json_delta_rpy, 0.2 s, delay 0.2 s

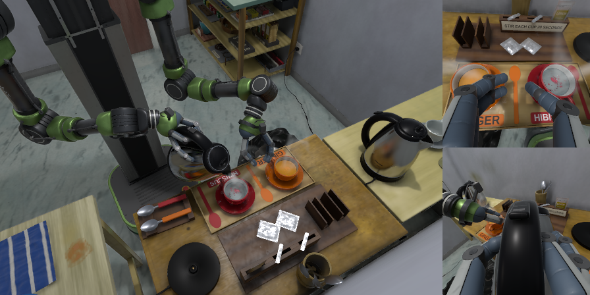R 415 154 223, 80 51 -32, 51 -86 -7, 15, tips 0 -10 145, 12 -21 108, -12 64 149. L 527 313 130, 68 -14 -72, -21 -98 0, 27, tips 0 23 146, 12 -21 147, -12 -21 146. Base. Camera 895 -50 865, -52 30 -80, 53 85 -3

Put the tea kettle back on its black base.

{"right": {"position": {"x": -0.8, "y": -39.4, "z": 5.7}, "rotation": {"roll": 3.5, "pitch": -7.8, "yaw": 1.4}, "grip": 0.00}, "left": {"position": {"x": -1.2, "y": -5.1, "z": 0.5}, "rotation": {"roll": 3.6, "pitch": -2.0, "yaw": -2.7}}}
